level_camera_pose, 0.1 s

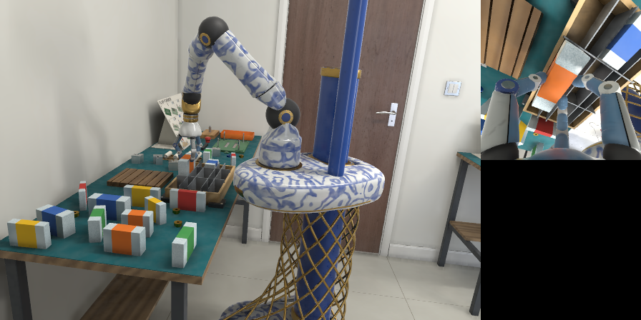R -186 420 1438, -2 100 2, 99 3 -14, 42, tips 0 -33 147, 21 16 145, -21 16 145. Base. Camera 1342, 1 28 96, 100 -5 0
R454605610498600502599503486042t500500500i500500500m500500500 B500500500

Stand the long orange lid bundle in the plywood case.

R454610610497600502599503486027t500512497i494493497m504494498
